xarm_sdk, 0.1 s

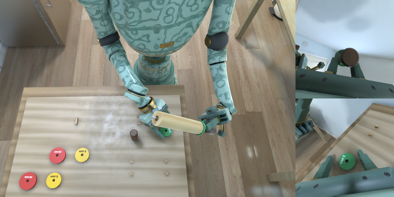R 433 -75 49, 62 44 -65, 58 -82 0, 69. L 493 35 160, 38 -77 52, 24 62 74, 29. Base. Camera 650 -220 914, -39 11 -91, 26 97 0
right.set_servo_cartesian([432.5, -75.1, 49.2, 179.8, -49.7, 35.4])
right.set_gripper_position(534)
left.set_servo_cartesian([492.8, 35.1, 160.5, 55.1, 24.8, 9.9])
left.set_gripper_position(226)
base.move(0.0, 0.0, 0.0)

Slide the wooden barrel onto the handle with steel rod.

right.set_servo_cartesian([432.6, -75.0, 46.2, 179.7, -49.6, 35.6])
left.set_servo_cartesian([492.7, 34.8, 161.4, 54.5, 25.0, 9.7])
left.set_gripper_position(0)
base.move(0.1, 0.0, 0.0)
